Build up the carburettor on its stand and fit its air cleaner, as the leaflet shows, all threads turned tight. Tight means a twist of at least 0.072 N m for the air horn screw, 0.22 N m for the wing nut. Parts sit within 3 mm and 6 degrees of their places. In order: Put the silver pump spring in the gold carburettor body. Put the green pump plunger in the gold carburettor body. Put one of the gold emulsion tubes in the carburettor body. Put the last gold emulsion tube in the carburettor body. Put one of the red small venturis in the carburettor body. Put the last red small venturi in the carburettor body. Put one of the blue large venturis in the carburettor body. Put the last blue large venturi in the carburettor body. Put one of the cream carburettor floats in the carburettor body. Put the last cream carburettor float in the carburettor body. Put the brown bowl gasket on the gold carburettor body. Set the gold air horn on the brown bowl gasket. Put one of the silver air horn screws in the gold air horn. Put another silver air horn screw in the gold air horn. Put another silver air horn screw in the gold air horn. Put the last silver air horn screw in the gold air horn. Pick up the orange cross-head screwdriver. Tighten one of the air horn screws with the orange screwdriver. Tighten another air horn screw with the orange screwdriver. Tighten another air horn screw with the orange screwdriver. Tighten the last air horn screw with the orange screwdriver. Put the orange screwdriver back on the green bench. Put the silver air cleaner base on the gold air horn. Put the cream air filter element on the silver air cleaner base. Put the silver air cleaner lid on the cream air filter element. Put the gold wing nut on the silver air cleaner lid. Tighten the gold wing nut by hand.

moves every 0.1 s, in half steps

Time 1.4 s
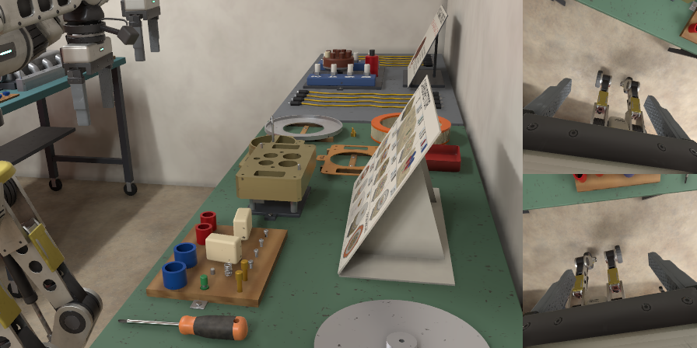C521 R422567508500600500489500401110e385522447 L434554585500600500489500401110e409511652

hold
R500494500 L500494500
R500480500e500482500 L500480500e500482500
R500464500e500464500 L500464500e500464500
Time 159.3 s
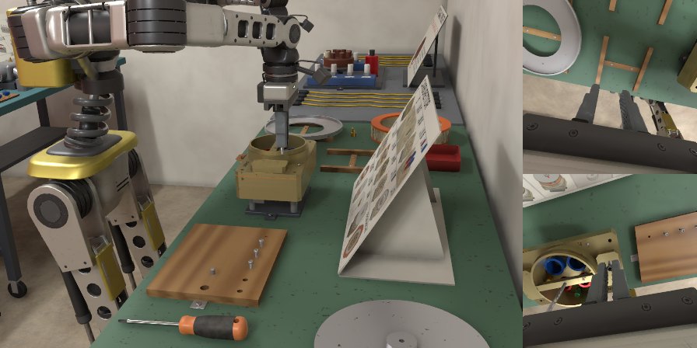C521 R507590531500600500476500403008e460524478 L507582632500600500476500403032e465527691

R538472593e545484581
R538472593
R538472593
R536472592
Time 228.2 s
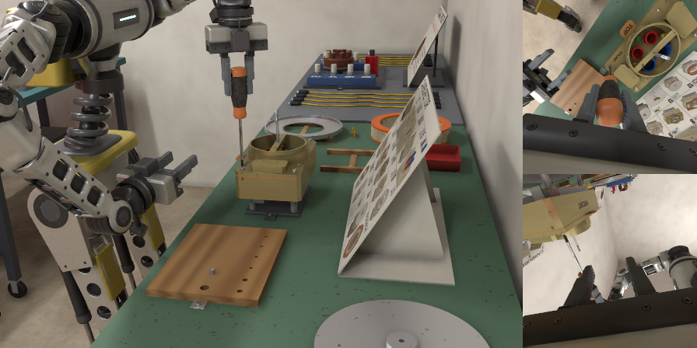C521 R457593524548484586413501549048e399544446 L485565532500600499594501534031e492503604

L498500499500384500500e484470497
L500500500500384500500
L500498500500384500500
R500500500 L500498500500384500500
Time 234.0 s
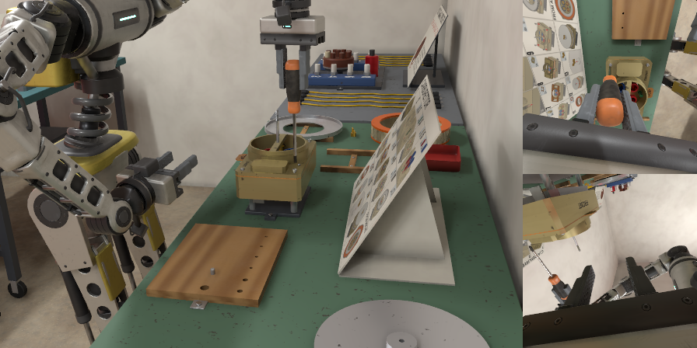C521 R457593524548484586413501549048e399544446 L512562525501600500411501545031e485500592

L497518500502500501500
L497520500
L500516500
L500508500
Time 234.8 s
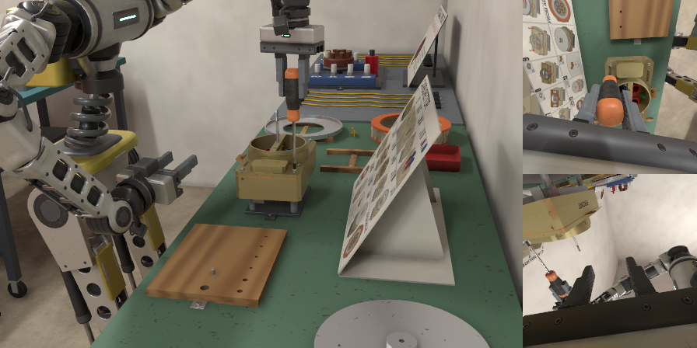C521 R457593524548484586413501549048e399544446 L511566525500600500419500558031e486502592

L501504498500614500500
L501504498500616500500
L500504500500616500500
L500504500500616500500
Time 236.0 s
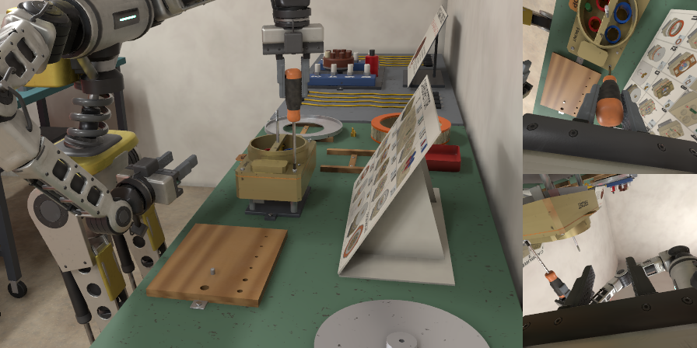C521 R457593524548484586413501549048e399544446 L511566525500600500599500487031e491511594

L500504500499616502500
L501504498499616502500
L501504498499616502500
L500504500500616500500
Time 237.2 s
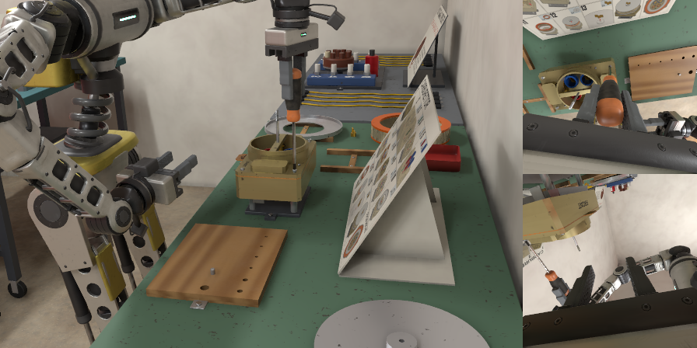C521 R457593524548484586413501549048e399544446 L511566525500600500440500420031e492516594

L500496500
L500490500500490500500e497488497
L500488500500450500500e496484499
L500494500500406500500e497488500
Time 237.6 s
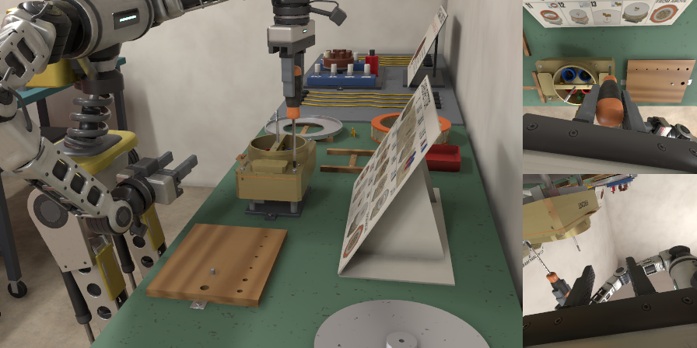C521 R457593524548484586413501549048e399544446 L511564525500600500463500407031e491514594

L500498500499388502500
L502500501500386500500
L502500501500384500500
L500498500500384500500
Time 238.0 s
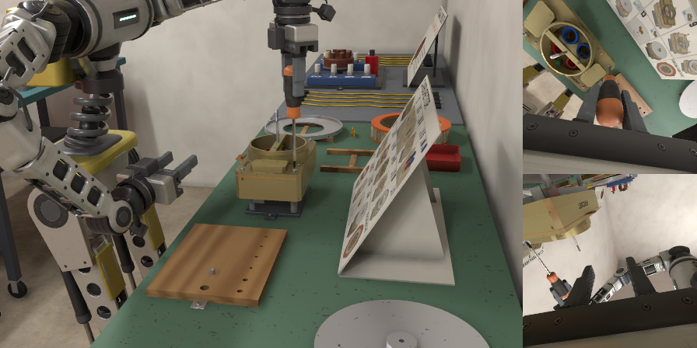C521 R457593524548484586413501549048e399544446 L512564525499600500548500412031e491512594

L500498500500384500500
L500500500500384500500
L500500500500384500500
L499500502500384500500e496484499
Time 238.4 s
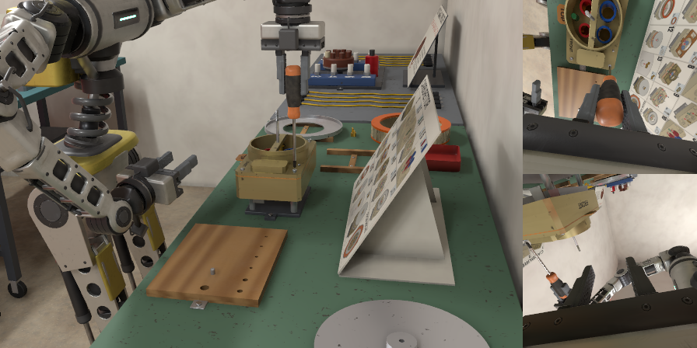C521 R457593524548484586413501549048e399544446 L512564525499600499598501482031e491511595

L499500502500384500500
L498498499500384500500
L498500499500384500500
L500500500500384500500
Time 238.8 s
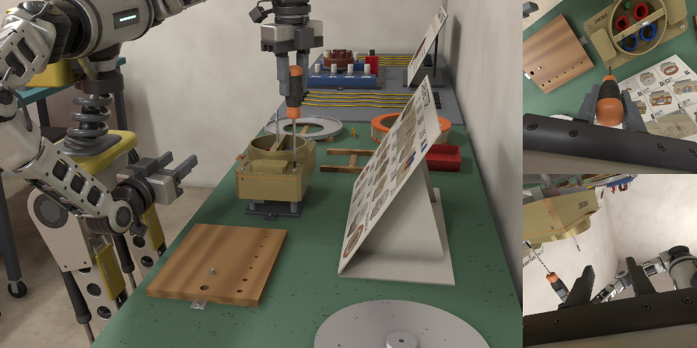C521 R457593524548484586413501549048e399544446 L511565525500600499576501565031e490508594

L500498500500384500500
L500498500500384500500
L500500500500384500500
L498500499500384500500e488482493
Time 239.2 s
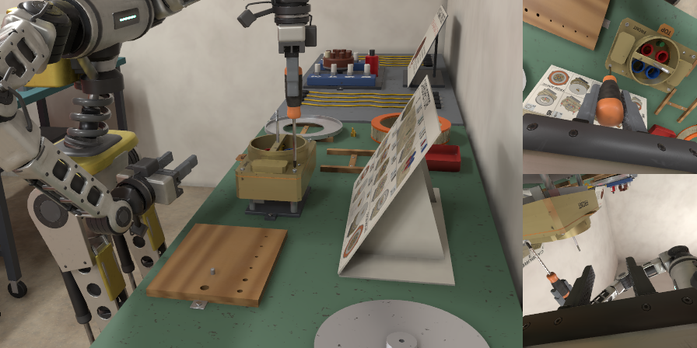C521 R457593524548484586413501549048e399544446 L512564525500600499497501600031e488505594

L498500499502384501500
L500498500500384500500
L500500500500384500500
L500502500500392500500
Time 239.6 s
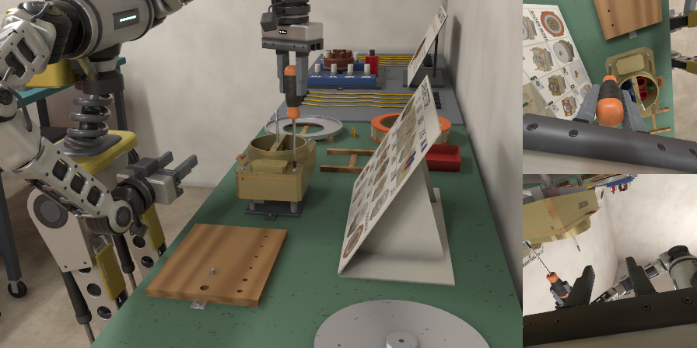C521 R457593524548484586413501549048e399544446 L511565525500600500421500562031e486502592

L500508500500434500500
L500512500500486500500
L500510500500546500500
L500504500500592500500
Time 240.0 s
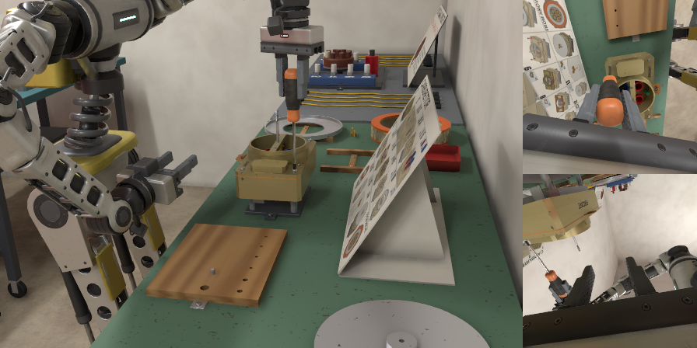C521 R457593524548484586413501549048e399544446 L511566525501600500425500566031e486502592

L500504500500612500500
L500504500500618500500
L500504500500618500500
L500504500500618500500
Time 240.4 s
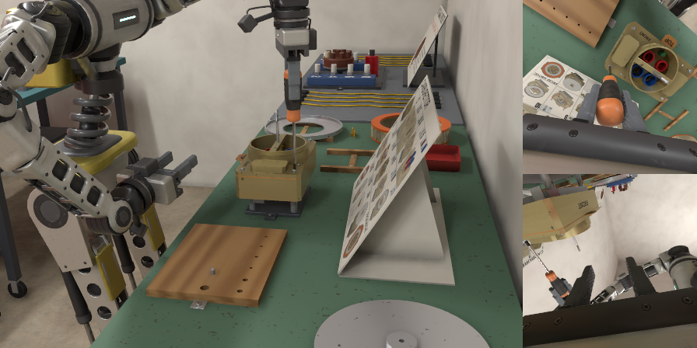C521 R457593524548484586413501549048e399544446 L511566525501600500503500600031e488505593

L502504501500618500500
L502504501500618500500e507510504
L502504501500620500500
L500504500500620500500
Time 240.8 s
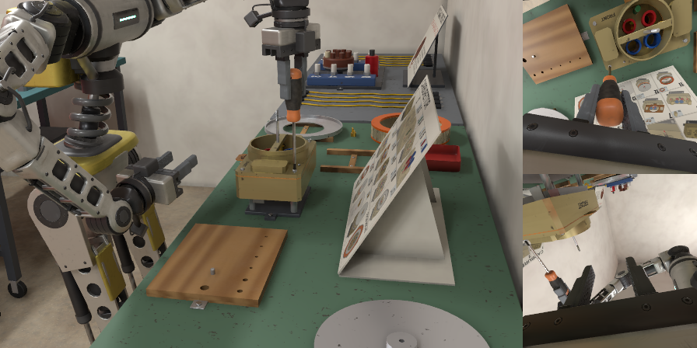C521 R457593524548484586413501549048e399544446 L511566525501600499580500560031e490508594

L501504498500618500500
L501504498500618500500
L502504501500618500500
L502504501499618502500
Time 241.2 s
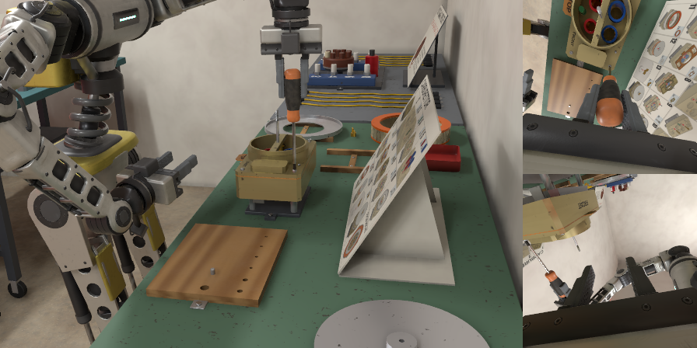C521 R457593524548484586413501549048e399544446 L511566525500600500597500477031e491511595

L503504500499618502500
L501504498500618500500
L498506499500618500500
L500506500500618500500
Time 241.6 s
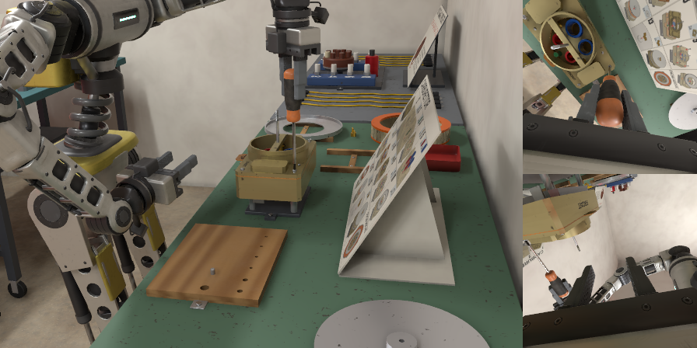C521 R456593524548484586413501549048e399544446 L511566525500600500543500410031e492513595

L500506500500618500500
L500506500502618501500e500506497
L501506498502620501500
L500506500500612500500
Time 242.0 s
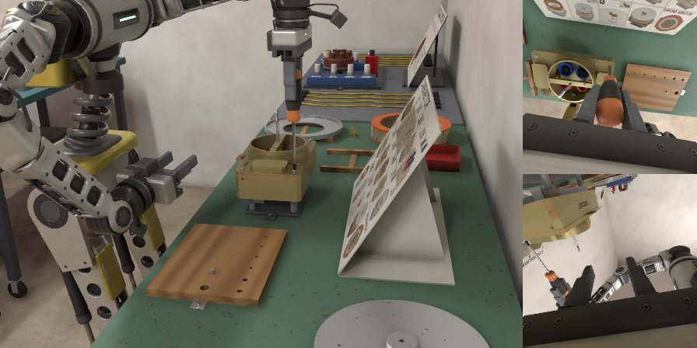C521 R456593524548484586413501549048e399544446 L511566525500600500458500409031e492515594

L500506500499568502500
L502506501499524502500
hold
hold
L500496500
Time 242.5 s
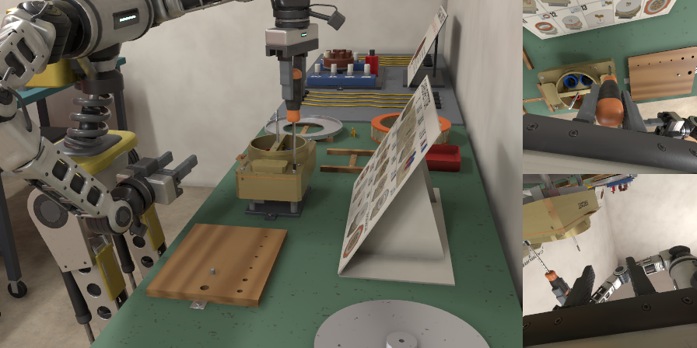C521 R456593524548484586413501549048e399544446 L512566525500600500441500419031e492515595

L500490500502494501500
L500490500502452501500
L500496500500408500500
L500498500500388500500
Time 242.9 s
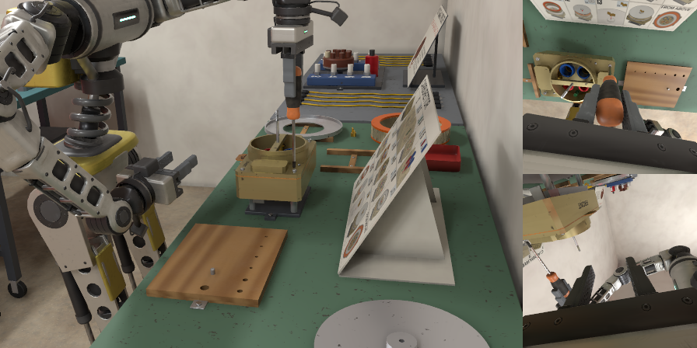C521 R457593524548484586413501549048e399544446 L512565525499600500473500404031e492514594

L500498500500384500500
L500500500500384500500
L500500500500384500500e496484505
L502500501500384500500
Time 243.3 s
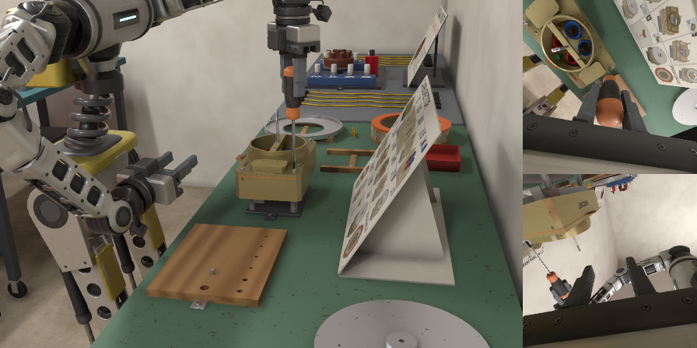C521 R457593524548484586413501549048e399544446 L512565525499600500558500418031e491512595

L500498500500384500500
L499498502500384500500
L500500500500384500500
L500500500500384500500
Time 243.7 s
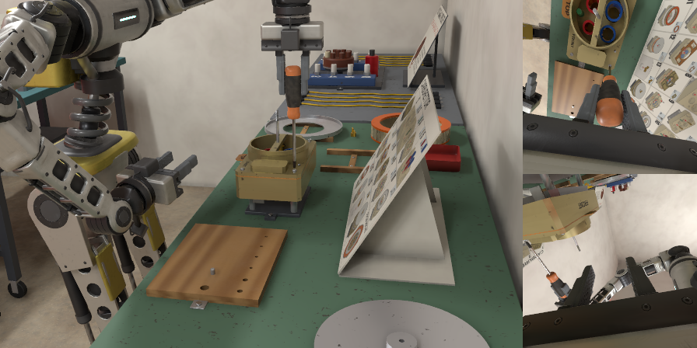C521 R457593524548484586413501549048e399544446 L512565525500600499600500493031e491510595

L500500500500384500500
L497500500500384500500
L498500499500384500500
L500498500500384500500
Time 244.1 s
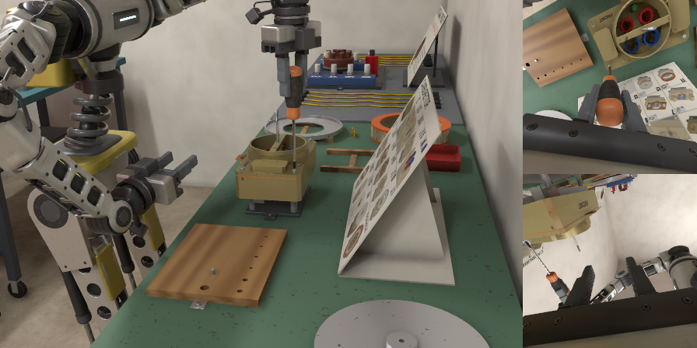C521 R457593524548484586413501549048e399544446 L511565525500600499568500573031e490507595

L500498500500384500500e491482492
L500500500502384501500
L500500500500384500500
L500500500500384500500
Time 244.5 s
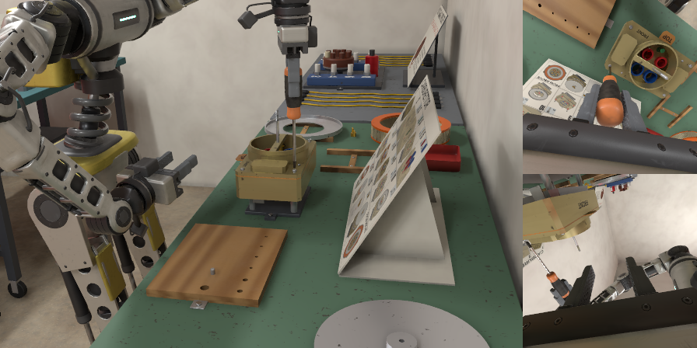C521 R457593524548484586413501549048e399544446 L511565525501600500486500599031e488504593

L500498500500384500500
L500498500500384500500
L500502500500392500500
L500508500500432500500
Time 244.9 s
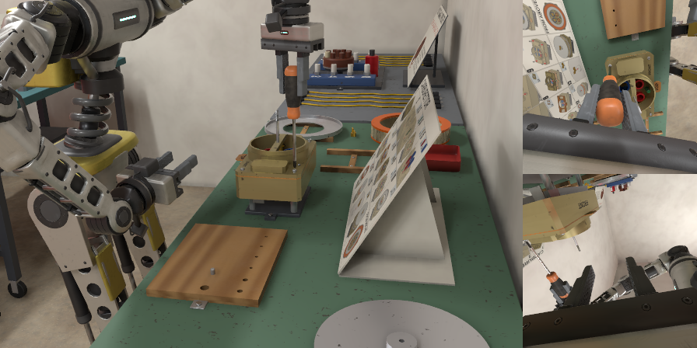C521 R457593524548484586413501549048e399544446 L512565525501600500416500554031e486501592

L500514500500484500500
L500510500500546500500
L500506500500594500500
L500506500500614500500e507510504
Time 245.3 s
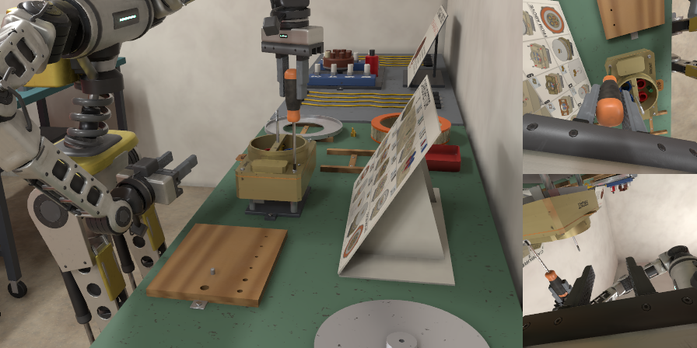C521 R456593524548484586413501549048e399544446 L511566525501600500432500573031e487503593

L500506500500618500500
L500506500500618500500
L500506500500618500500
L500506500500618500500
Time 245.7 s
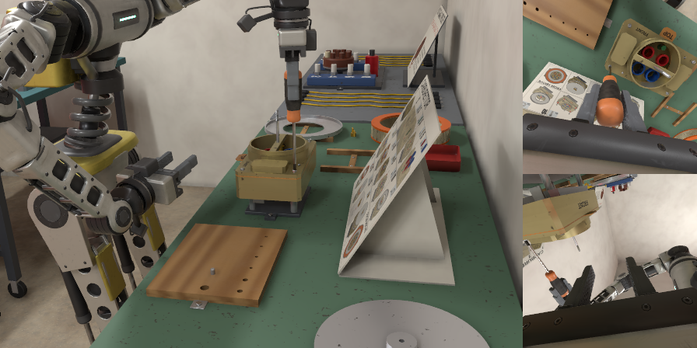C521 R457593524548484586413501549048e399544446 L511566525501600500514500599031e488505594

L500506500500618500500
L502506501500620500500
L502506501500620500500
L502506501500618500500
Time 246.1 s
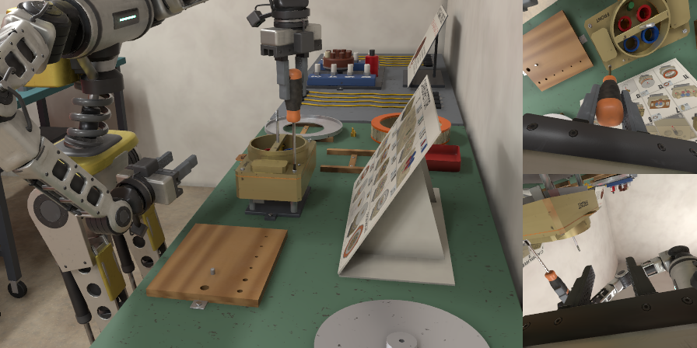C521 R456593524548484586413501549048e399544446 L511566525501600499586500551031e490509595

L500506500502618501500
L501506498502618501500
L502506501500618500500
L502506501500618500500
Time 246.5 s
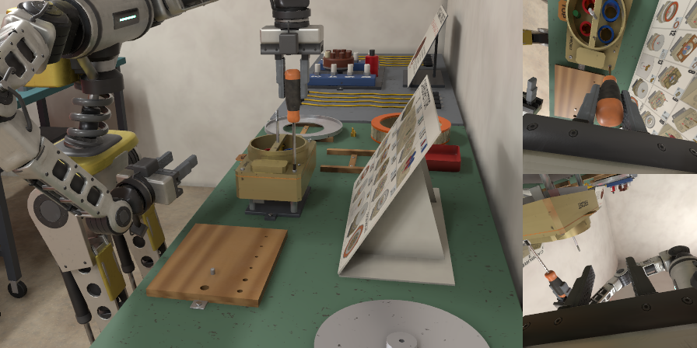C521 R456593524548484586413501549048e399544446 L511566525500600500594500466031e491512595

L502506501500618500500
L501506498502618501500e498506499
L500506500502618501500
L500506500500620500500
